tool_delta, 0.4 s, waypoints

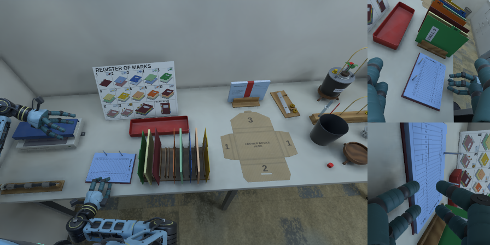R -384 863 300, 4 46 89, 2 -89 46, 20, tips 19 -19 131, 19 17 131, -19 17 131, -19 -19 131. L -518 669 478, 87 49 -6, 19 -43 -88, 112, tips 19 66 131, 19 -66 131, -19 -66 131, -19 66 131. Base. Camera 909, -3 81 58, 100 3 0

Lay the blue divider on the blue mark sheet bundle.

R496584465468502493496t500502500i500500500m500500500r500502499 L500500500501500500500 B500500500
